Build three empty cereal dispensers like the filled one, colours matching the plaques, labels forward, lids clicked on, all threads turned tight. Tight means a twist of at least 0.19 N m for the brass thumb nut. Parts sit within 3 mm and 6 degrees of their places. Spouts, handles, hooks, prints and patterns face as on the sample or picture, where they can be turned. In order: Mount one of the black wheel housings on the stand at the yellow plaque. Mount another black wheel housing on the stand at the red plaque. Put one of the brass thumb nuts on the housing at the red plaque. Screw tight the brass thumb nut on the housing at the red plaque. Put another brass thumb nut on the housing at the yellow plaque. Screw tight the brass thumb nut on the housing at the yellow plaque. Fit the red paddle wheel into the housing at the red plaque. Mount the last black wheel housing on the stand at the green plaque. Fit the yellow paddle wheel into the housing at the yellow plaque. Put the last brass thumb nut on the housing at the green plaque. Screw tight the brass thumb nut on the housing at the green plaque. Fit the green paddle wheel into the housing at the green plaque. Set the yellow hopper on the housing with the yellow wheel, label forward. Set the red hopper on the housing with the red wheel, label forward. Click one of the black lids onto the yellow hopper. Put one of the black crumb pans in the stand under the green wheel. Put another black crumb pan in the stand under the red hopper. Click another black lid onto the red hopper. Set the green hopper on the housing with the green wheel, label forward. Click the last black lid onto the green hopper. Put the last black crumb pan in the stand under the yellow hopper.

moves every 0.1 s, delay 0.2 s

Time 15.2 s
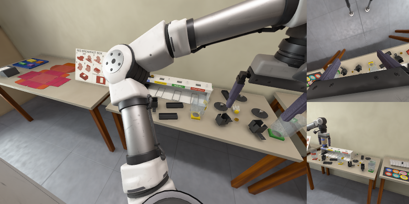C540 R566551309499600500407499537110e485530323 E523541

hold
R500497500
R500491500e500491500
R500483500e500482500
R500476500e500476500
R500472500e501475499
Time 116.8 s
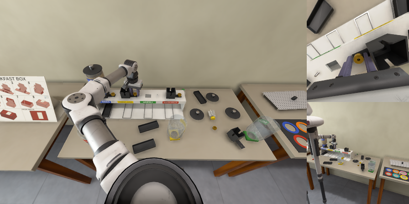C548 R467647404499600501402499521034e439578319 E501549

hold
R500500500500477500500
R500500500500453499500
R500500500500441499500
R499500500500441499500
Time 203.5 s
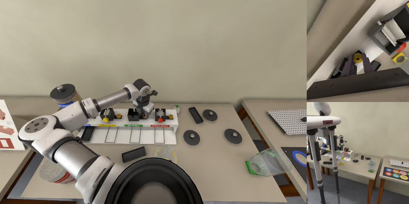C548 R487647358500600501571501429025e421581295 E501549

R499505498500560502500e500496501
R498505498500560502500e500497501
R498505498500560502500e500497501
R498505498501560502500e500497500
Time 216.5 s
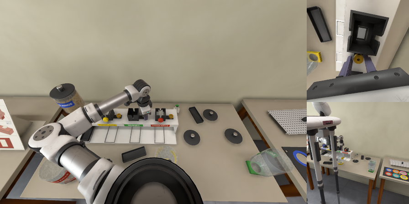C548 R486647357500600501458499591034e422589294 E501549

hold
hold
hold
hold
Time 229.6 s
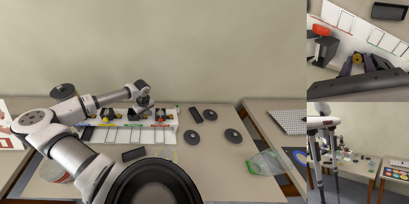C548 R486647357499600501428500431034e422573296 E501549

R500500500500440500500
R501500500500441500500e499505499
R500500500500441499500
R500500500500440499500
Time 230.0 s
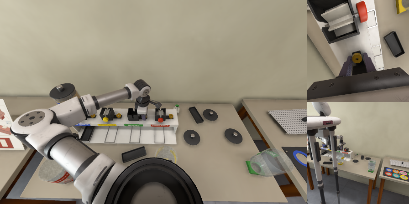C548 R486646357499600501513501401034e422573296 E501549

R500498501500440499500
R500500500500441499500
R500500500500441499500e500505500
R500500500500441500500
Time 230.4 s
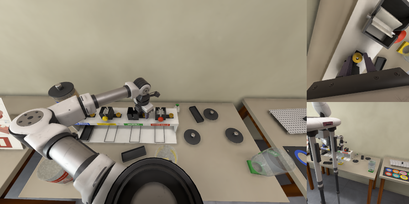C548 R486644357499600501576501435034e422573296 E501549

R500500500500440500500
R500502500500440499500
R500500500500440499500
R500500500500441499500
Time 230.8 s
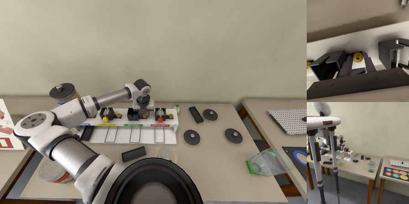C548 R486646357499600501599501513034e422576296 E501549

R500500500500441500500e500507500
R500500500500441499500
R500500500500440499500
R500499500500440499500
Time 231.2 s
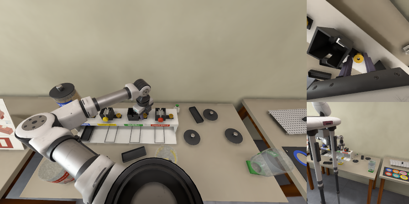C548 R486646357499600501557500582034e421577295 E501549

R500500500499441500500
R500500500499445500500
R500500500500464500500
R500500500500485499500
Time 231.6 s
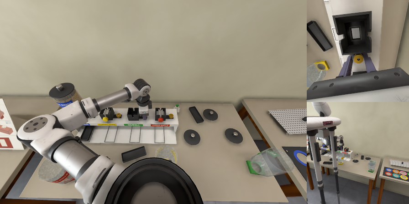C548 R486646357499600501468499595034e422580295 E501549

hold
R500500500500500500483
hold
hold
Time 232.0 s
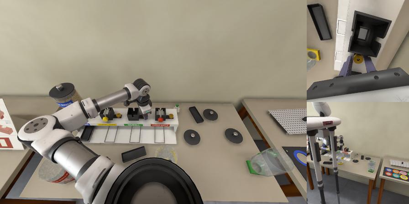C548 R486646357499600501456499590034e421580295 E501549

hold
hold
hold
R501500499500523500500
R501500499500547500500
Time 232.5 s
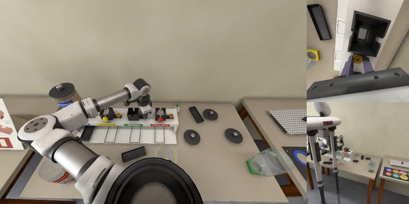C548 R486646357499600501456499590026e421580295 E501549

R501500499500559501500e500496501
R501500499500560501500
R501500498500560501500
R501500498500561501500
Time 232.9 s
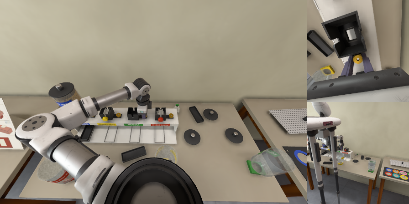C548 R486644357499600501525499597026e422576295 E501549

R501500498500561501500
R500500497499561501500
R500500497499560501500
R500500497499560501500
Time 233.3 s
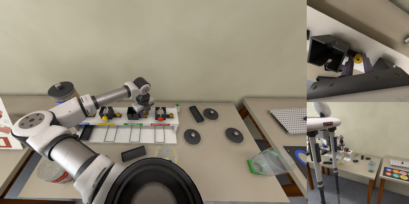C548 R486644357499600502584500554026e422575295 E501549

R500500497499560501500
R500500497499561501500
R499500497500561502500
R499500497500561502500
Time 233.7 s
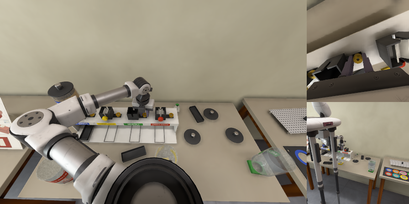C548 R487644357500600502597501475026e422573295 E501549

R499500497500560502500
R499500497500560501500
R498500498500560501500e501500501
R498500498500560501500
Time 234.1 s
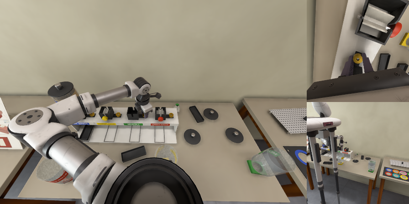C548 R487644357500600501545501411025e422572296 E501549

R498500498500560501500
R498500498500561502500
R498500498500561502500e500498500
R498500499500560501500
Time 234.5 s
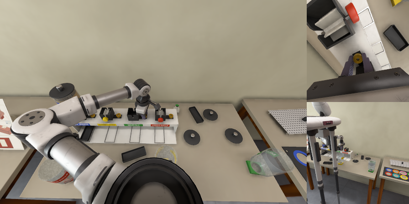C548 R487646357500600501464501407025e422573296 E501549

R498500499500560501500
R498500499500560501500
R499500499500560501500
R499500499500560501500e501499501
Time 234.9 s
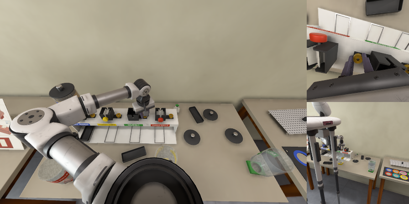C548 R487646357500600501403500474025e422572296 E501549

R499500499500560501500
R499500499500556501510
R499500499500537501509
R500500499501516501500
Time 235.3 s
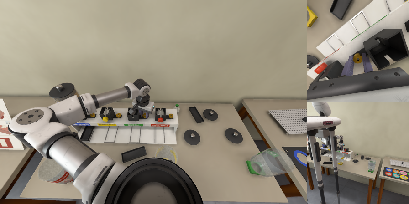C548 R486646357500600501411500545025e422572296 E501549

hold
hold
hold
hold
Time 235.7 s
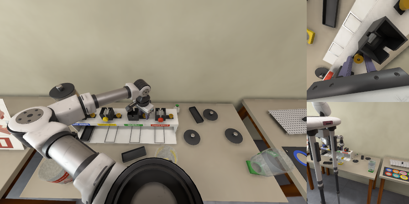C548 R486646357499600501423499564034e422571296 E501549

hold
R500500501500477500500
R500500501499453500500
R500500500499441499500e500504500
R500500500500441499500
R500500499500441499500
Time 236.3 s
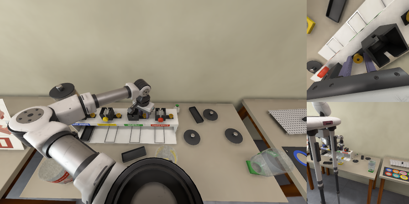C548 R486646357499600501408499538034e422571296 E501549

R500499500500441500500
R500500500500440500500e499503499
R500500500500440500500
R500500500500440499500
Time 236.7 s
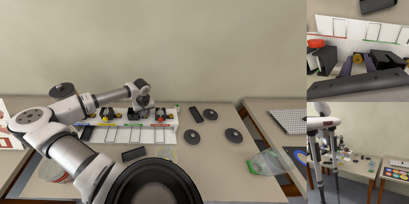C548 R486646357499600501415500448034e422571296 E501549

R500499500500441499500
R500500500500441499500e498505498
R500500500500441499500
R500500500500440499500
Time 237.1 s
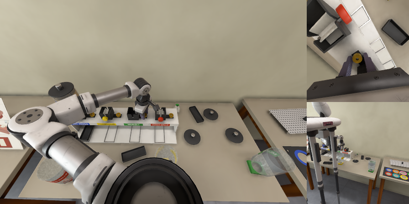C548 R486645357499600501472501404034e422571296 E501549

R500501500500440500500
R500500500500440500500
R500500500500441499500
R500500500500441499500e498507498
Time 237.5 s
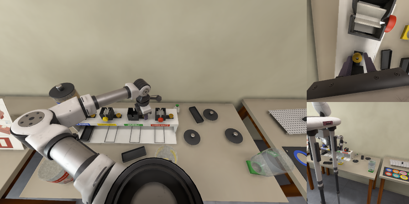C548 R486646357499600501561502421034e422574296 E501549

R500500500500441499500
R500500500500440499500
R500501500500440500500
R500500500500441500500
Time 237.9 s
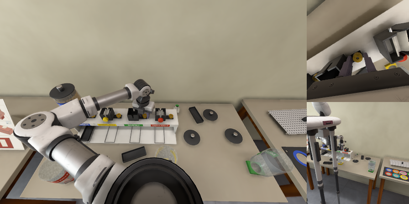C548 R486647357499600501600501492034e421577295 E501549

R500500500500441499500
R500500500500440499500
R500500500499440499500
R500500500499441499500
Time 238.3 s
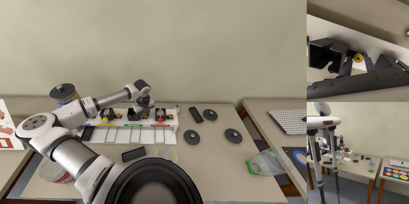C548 R486647357499600501573500569034e421578295 E501549

R500500500500441500500
R500500500500441500500
R500500500500444500500
R500500500500463500500
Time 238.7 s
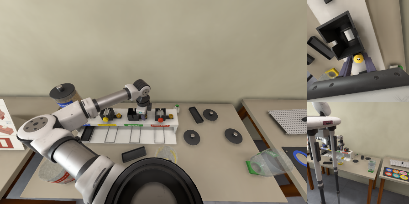C548 R486647357499600501508499600034e421579295 E501549

R500500500500485500500
hold
R500500500500500500482
hold
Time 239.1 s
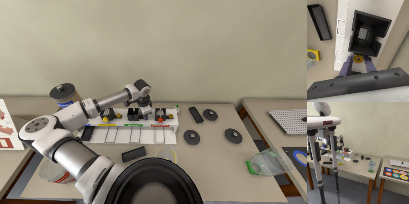C548 R486647357499600501456499590034e422580295 E501549

hold
hold
hold
hold
hold
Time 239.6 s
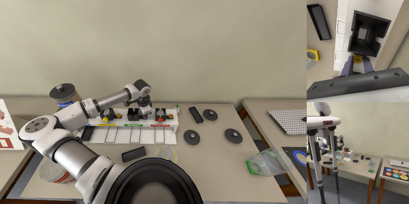C548 R486647357499600501456498590026e422580295 E501549

hold
R501500499500524500500
R501500499500547500500
R501500499500559500500
R501500499500561501500
R501500498500561501500
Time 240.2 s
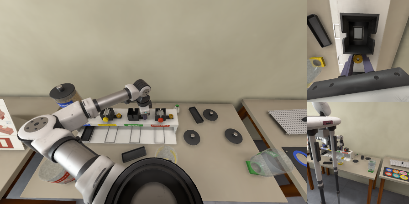C548 R486647357499600501494499600026e422579295 E501549

R500500498500562501500e500496500
R500500498500563501500
R500500498500564501500
R500500498499564501500
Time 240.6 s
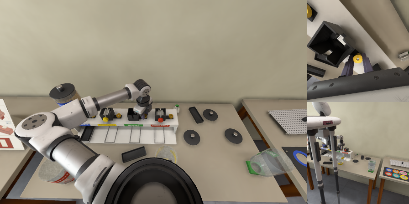C548 R486647357499600501568500573027e422576295 E501549

R499500498499564501500
R499500499500562501500e500498500
R499500499500563500500
R499500500500563500500
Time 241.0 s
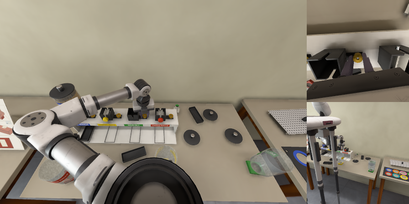C548 R486647357499600501600501507027e422574296 E501549

R500500500500562501500
R500500500500561501500e501498501
R501500500500562501500
R501500499500562500500
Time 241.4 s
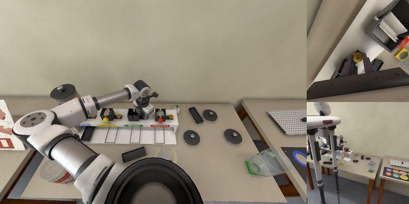C548 R486648357499600501572501430027e422574296 E501549

R501500499500562500500
R501500499500562500500
R501500498500563501500
R501500498500562501500
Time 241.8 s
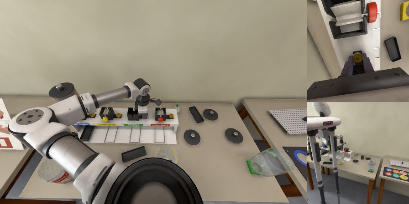C548 R486646357499600501497501400027e422571296 E501549

R500500498500562501500
R500500498500562501500
R500500498499562501500
R499500498499562501500
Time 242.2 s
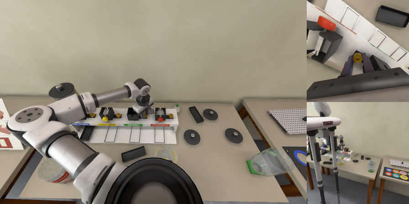C548 R486646357499600502417500444028e422570296 E501549

R499500499500558501500e498501498
R499500499500539500500
R499500500500517500500
hold
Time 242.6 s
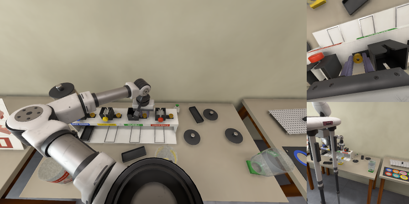C548 R486647357499600501402499520027e422570296 E501549

hold
R500500500500502501510
R500500500500501501508
R500500500500501500500
